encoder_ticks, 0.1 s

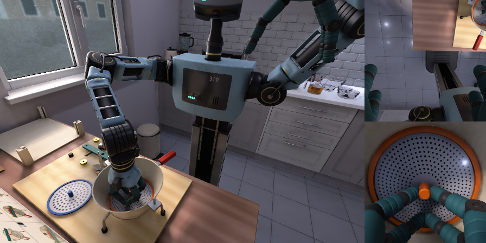R joints 103 20 -117 84 -75 69 132, 509 -79 945, 0 0 -100, -28 96 0, 8, tips 19 -13 130, 19 12 131, -19 6 128, -19 -6 128. L joints -6 147 46 83 -30 114 -54, 344 226 1382, 0 0 -100, 0 -100 0, 112, tips 19 66 131, 19 -66 131, -19 -66 131, -19 66 131. Torso joints 732. Base. Camera 751 203 1422, -78 -36 -51, -44 90 4
3221,2281,713,3009,1196,2836,3550,8,19,-13,130,19,12,131,-19,6,128,-19,-6,128,1978,3716,2569,2997,1705,3347,1429,112,19,66,131,19,-66,131,-19,-66,131,-19,66,131,732,0,0,2048

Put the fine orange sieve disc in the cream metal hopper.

3220,2280,713,3008,1196,2836,3550,11,19,-15,130,19,14,131,-19,8,128,-19,-8,128,1978,3716,2569,2997,1705,3347,1429,112,19,66,131,19,-66,131,-19,-66,131,-19,66,131,732,0,0,2048
